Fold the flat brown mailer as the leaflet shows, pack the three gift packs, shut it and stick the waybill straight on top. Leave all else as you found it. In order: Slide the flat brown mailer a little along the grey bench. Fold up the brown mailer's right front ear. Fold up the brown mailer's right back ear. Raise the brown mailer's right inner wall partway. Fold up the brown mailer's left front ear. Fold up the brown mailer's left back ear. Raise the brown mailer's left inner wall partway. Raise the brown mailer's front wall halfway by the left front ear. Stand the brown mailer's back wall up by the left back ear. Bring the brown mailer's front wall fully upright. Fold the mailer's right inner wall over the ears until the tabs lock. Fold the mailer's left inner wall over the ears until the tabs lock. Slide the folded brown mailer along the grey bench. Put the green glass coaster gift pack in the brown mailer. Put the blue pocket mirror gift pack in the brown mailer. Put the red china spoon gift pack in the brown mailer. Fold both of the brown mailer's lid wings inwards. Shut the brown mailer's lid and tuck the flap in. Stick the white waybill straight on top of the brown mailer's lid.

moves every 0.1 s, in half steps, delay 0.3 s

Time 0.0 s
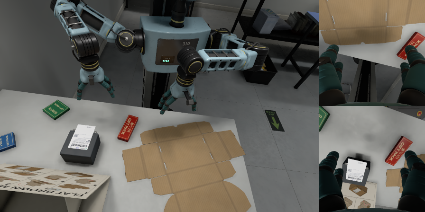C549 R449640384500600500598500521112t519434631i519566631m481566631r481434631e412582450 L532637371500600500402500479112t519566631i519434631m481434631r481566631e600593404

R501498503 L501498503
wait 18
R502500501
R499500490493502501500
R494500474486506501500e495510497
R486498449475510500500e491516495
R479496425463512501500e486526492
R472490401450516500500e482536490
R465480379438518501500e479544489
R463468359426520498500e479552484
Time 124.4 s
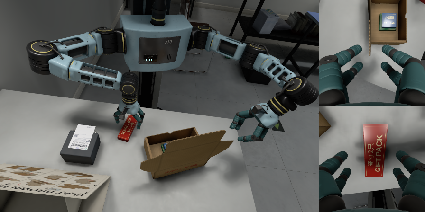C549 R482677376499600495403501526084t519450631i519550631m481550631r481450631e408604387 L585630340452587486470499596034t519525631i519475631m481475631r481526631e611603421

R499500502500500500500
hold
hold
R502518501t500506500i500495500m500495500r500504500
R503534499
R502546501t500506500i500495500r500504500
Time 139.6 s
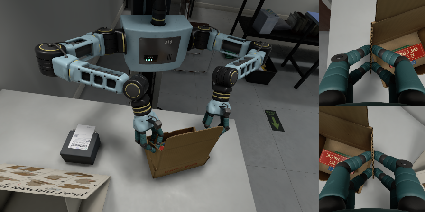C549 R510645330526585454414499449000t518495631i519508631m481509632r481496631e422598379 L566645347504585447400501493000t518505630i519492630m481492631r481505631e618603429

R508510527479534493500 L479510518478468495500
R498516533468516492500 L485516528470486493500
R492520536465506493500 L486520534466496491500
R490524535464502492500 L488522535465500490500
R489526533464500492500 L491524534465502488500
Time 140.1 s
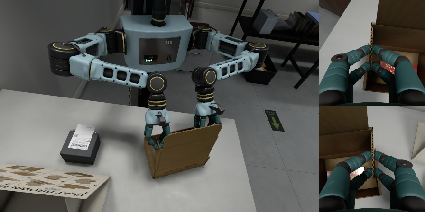C549 R513646333510579440401500484000t518495631i519508631m481509632r481496631e432595377 L561646348524579444409499459000t518506630i519492630m481492631r481505631e611601422

R490528531464500494500 L492526532465504488500
R489528528463500496500 L495528531466508486500t500487494m500524487r500479488
R490530527464500499500 L495528529466510486500
R491530525464500499500 L496530528466510486500
R489532524464500499500 L496532525467508485500
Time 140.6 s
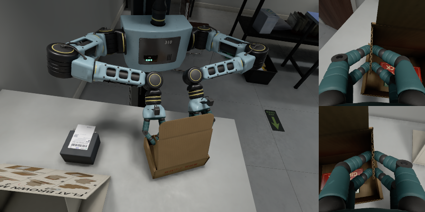C549 R511651339513561422401501484000t518495631i519508631m481508632r481495631e430598376 L559651354529561427408496461000t518506630i519492630m481492631r481505631e613604423

R490530522464500499500 L497530523469508486500
R493522517t500515492i500477487 L498522517478506490500
R497512510485500499500e517506493
hold
L498502504
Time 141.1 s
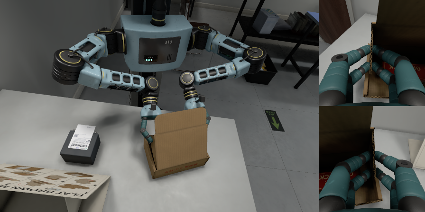C549 R509656343514541410401498484000t519495631i519508631m481508632r481495631e434603374 L559656358529542414406498467000t518506630i519492630m481492631r481505631e613609423

L498500504498500499500
hold
hold
hold
hold
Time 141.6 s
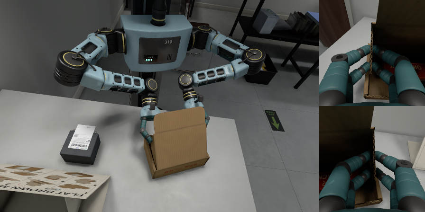C549 R509657343514539409401498484000t519495631i519508631m481508632r481495631e435602374 L559657359529539413405498468000t518506630i519492630m481492631r481505631e613609422

hold
Rt500508496i500488494m500486493r500511494
R500498504t500499500i500499500m500501500r500501500
R499496506t500498500i500502500m500502500r500498500
R498496508t500496500i500504500m500504500r500496500
R498496508t500489500i500510499m500509499r500488500
R496494512502500501500t500484500i500517499m500514498r500483500
R491486529513500505500t500487500i500514499m500514497r500486500 Lm500524486
R485474549527500508500i500505500m500507499
R484460564538506500500m500501500
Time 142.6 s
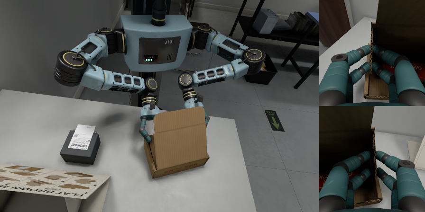C549 R509657344514539409401498484012t519488631i519515631m481516632r481489631e435602374 L559657359529539413405498468000t518506630i519492630m481492631r481505631e613609422

R488446569541516488500m500497501
R501432566541534463500
R513418559537550440500e505482503
R526410553534562425500e519484499
R533408548533568418500e527488496
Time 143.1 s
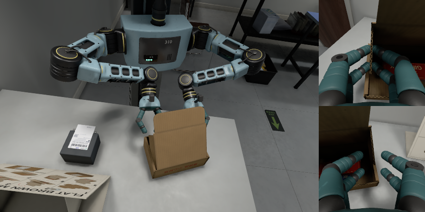C549 R506650354511556418401502488030t519477631i519523631m481524631r481477631e431598376 L559657359529539413405498468000t518506630i519492630m481492631r481505631e613609422

R544408540533572413500e531470501
R554410531533572413500e538464502
R561414517530570416500e540468501
R566422504529566420500
R569442483524556431500
